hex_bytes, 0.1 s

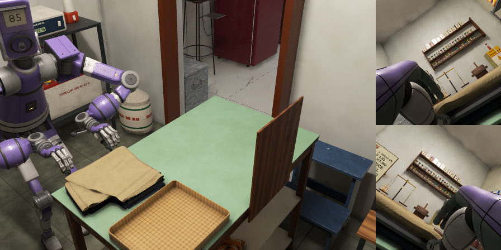R -485 908 1108, 59 57 -57, 41 -82 -40, 27, tips 15 26 124, 21 68 125, 4 68 125, -13 68 122. L -344 908 1253, 59 57 -57, -41 82 39, 28, tips 15 -25 125, 21 -68 125, 4 -68 125, -13 -69 122. Base. Camera 1766, -1 54 84, 100 2 0

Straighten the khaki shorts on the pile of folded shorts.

7FF81E7E08667F87F6B798008008008008008008008008008008008008067DA7D27877F9808B60800800800800800800800800800800800800800800800
